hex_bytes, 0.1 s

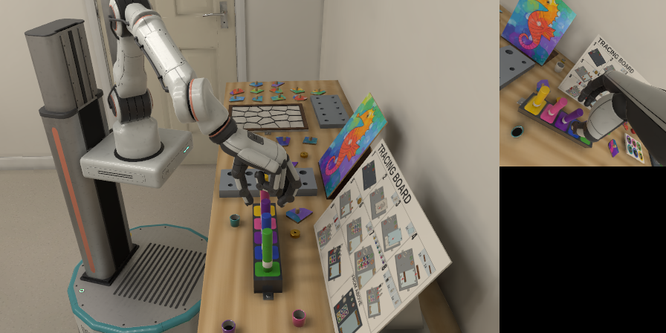R 23 605 859, 4 100 -3, 100 -4 1, 55, tips 22 30 176, 33 106 178, 9 105 177, -14 59 87, -31 57 78. Base. Camera 766, -1 52 86, 100 2 0

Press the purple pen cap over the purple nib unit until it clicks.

7FE79B75380080080091D8008008008007F0801800800800800800800800800800800800800
